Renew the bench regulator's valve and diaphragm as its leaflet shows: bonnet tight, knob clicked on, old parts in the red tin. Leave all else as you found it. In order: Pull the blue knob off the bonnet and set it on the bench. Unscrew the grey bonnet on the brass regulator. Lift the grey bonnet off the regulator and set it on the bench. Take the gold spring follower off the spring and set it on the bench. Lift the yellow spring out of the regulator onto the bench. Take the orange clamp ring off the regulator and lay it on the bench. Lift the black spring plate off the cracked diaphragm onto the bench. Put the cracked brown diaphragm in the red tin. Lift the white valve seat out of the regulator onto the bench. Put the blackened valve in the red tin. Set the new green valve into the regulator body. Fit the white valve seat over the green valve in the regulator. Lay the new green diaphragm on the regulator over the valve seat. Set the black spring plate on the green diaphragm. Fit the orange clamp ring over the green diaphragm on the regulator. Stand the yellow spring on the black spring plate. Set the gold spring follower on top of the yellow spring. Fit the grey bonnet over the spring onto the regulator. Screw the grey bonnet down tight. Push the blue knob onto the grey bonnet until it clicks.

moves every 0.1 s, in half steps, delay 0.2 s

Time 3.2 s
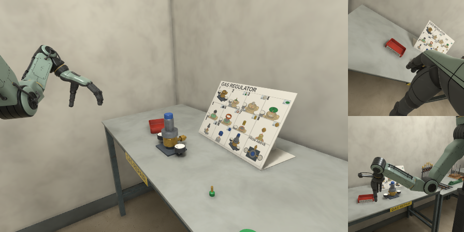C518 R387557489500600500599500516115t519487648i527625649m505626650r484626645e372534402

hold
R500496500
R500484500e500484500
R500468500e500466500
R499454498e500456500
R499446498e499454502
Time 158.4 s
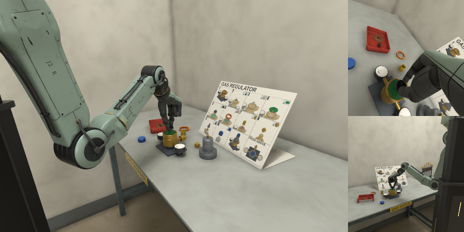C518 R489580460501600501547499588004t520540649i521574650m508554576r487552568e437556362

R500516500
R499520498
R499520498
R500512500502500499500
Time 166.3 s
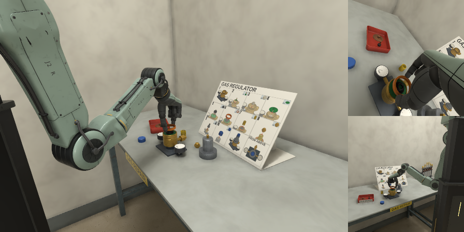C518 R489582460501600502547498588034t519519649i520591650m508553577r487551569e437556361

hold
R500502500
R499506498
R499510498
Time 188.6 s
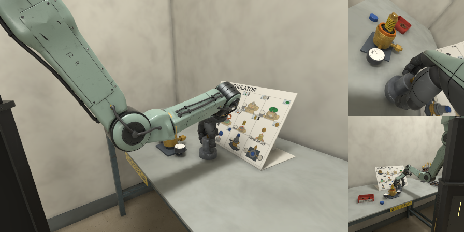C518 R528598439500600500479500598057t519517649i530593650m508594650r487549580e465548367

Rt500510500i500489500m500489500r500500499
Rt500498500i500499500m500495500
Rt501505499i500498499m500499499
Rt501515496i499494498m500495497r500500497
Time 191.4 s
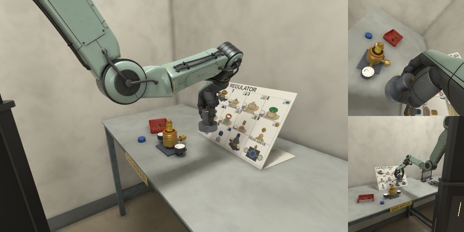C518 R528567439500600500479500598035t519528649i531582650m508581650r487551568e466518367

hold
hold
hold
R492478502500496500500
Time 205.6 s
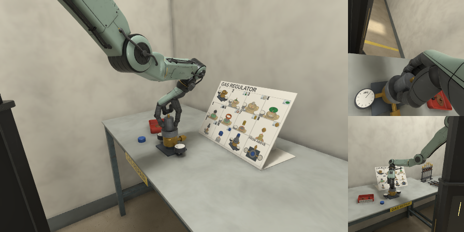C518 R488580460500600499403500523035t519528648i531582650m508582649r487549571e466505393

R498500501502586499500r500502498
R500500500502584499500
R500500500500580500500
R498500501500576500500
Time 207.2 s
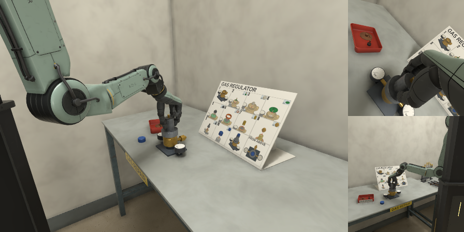C518 R488580460499600500564500577035t519528648i531582650m508582649r487552567e433526357

R501500502498562501500
R501500502498568499500
R501502502498572499500
R501500502498576501500
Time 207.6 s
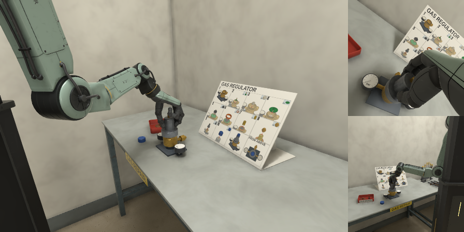C518 R488580460499600501593500537035t519528648i531582650m508582649r487552567e433525363

R501500502498580501500
R501502502496582501500
R501500502496584501500
R501500502498584501500
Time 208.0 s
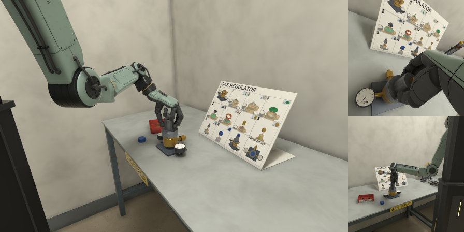C518 R488580460500600501598500480035t519528648i531582650m508582649r487552567e436521377

R501500502498582501500
R500500500497580503500
R500500500499580502500
R502500499499578502500
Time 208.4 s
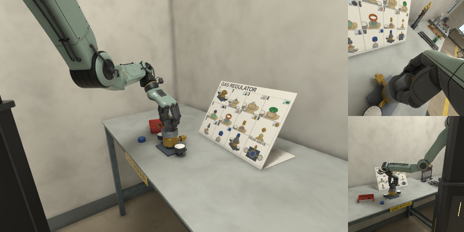C518 R488580460501600501567500426035t519528648i531582650m508582649r487552567e441511397

R502500499499576502500
R500500500499560502500
R500500500499528502500
hold
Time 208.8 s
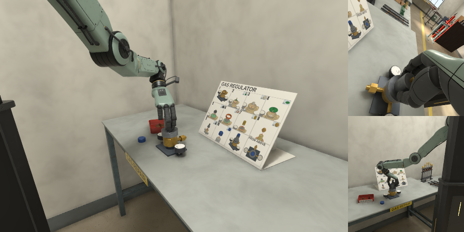C518 R488580460501600501515500401035t519528648i531582650m508582649r487552567e451498412

hold
Rt502519496i498490498m500492498
Rt500506499i499497499m500497499
Rt499500500i500501500m500501500
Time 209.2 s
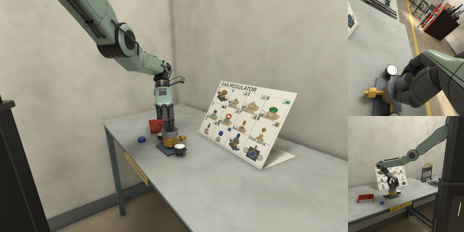C518 R488580460500600500502500400035t519528648i531582650m508582649r487552567e454494415

Rt500499500
R500500500500490500500i500501500m500501500
R500500500500478500500t500500499i500501500m500501500
R499500498500464500500t500498500i500503500m500503500
R501500498500450500500t500494500i500507500m500507500r500498504
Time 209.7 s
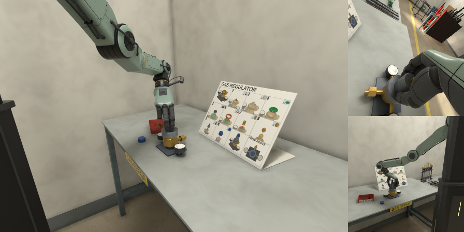C518 R488580460500600500508500400040t519526648i531585650m508584650r487552567e453494415

R499502498500436500500t500492500i500508500m500509500r500497507
R500500500502426499500t500495500r500497508
R500500500501420498500i499503500r500499507
R500500500501418498500r500500505
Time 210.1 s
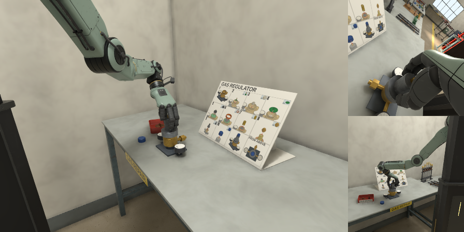C518 R488580460499600500547500412054t519519648i531592650m508592650r487549572e446504406

R500502500501418498500
R502502499502418499500r500500502
R502502499500418500500
R502500499502418499500
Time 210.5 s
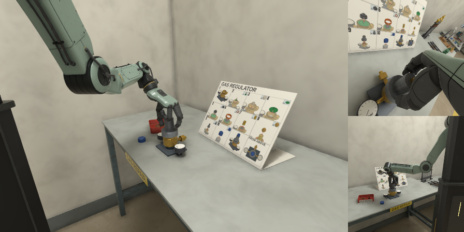C518 R488580460500600500590500456056t519518648i530594650m508594650r487549579e438516389

R500500500502420499500
R500500500502424499500
R501500502502428499500
R501502502504434499500
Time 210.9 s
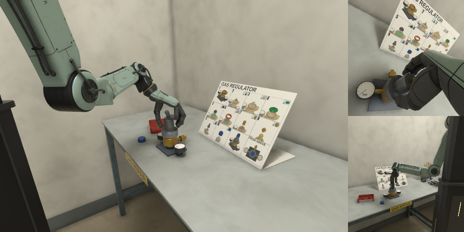C518 R488580460500600499599501516056t519518648i530594650m508594650r487549579e435523371

R501502502504438501500
R500500500502442501500
R500500500502446501500
R501500502502448501500
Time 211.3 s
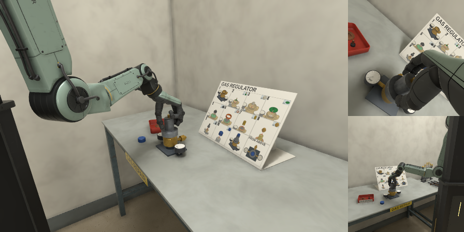C518 R488580460500600499579500561056t519518648i530594650m508594650r487549579e433525360

R501500502500448500500
R500500500500448500500
R500500500502448501500
R502500501501446502500
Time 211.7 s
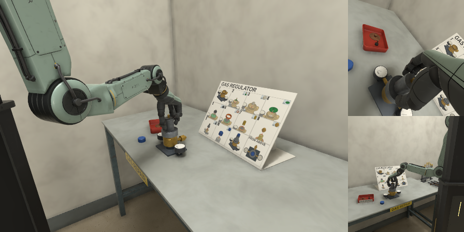C518 R488580460500600499548500588056t519518648i530594650m508594650r487549579e434526357

R502500499500444500500
R500500500500442500500
R500500500500438500500
R500500500500432500500
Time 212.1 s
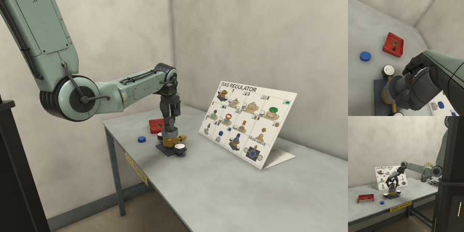C518 R488580460500600500509500600056t519518648i530594650m508594650r487549579e438525360

R500500500498428501500
R500500500498424501500
R500500500499418502500
R500500500499416502500
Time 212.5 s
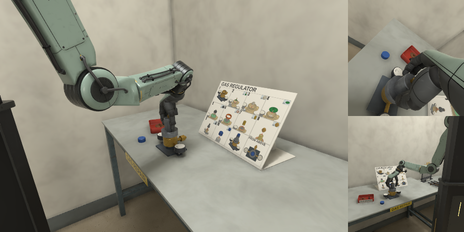C518 R488580460501600500457500590056t519518648i530594650m508594650r487549579e447522368

R500500500498414501500
R499500498498414501500
R499498498498416501500
R500498500498418499500
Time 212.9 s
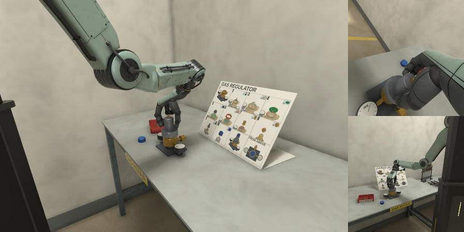C518 R488581460500600501412500547056t519518648i530594650m508594650r487549579e461513383

R499500498498422499500
R498500499498426499500
R498498499498446499500
hold
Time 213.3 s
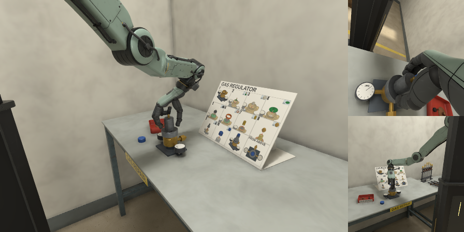C518 R488581460500600501401500488056t519518648i530594650m508594650r487549579e469499400

R499498498498496501500
hold
hold
hold
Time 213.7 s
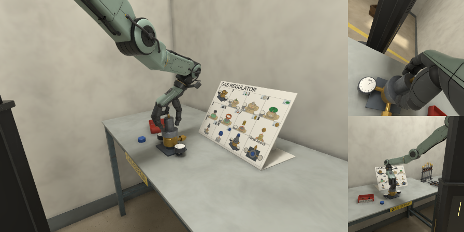C518 R488580460500600500404500471056t519518648i530594650m508594650r487549579e471492408

Rt500504500i500496500m500496500
Rt500507500i500493500m500493500
Rt500510500i500490500m500490500
Rt500511500i500489500m500490500
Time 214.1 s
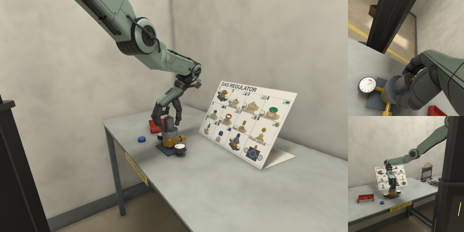C518 R488580460500600500404500471052t519520648i530592650m508592650r487549579e471492408

Rt500498500i500490500m500489500
Rt501502500i500501500m500501500
Rt502512497i499497498m500499498r500500497
Rt502524494i499494497m500495496r500500496
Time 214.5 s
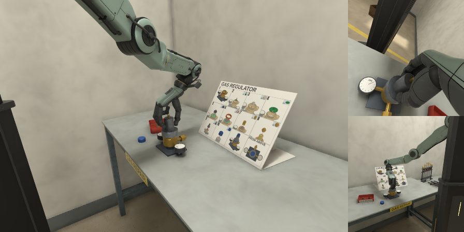C518 R488580460500600500404499471039t519524649i531582651m508581650r487549579e471492408

Rt502525494i499491498m500492497
Rt502525494i499488497m500489497r500500497
R498500499500506500500i499487497r500500497
R498500499500516500500r500500497
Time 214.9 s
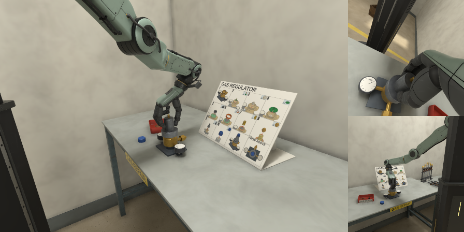C518 R488580460500600500404500471036t519528648i531584650m508582649r487549576e471492408

R499500498500532500500r500501497
R500500500500548500500r500501497
R500500500500562500500
R500500500500574500500r500501497
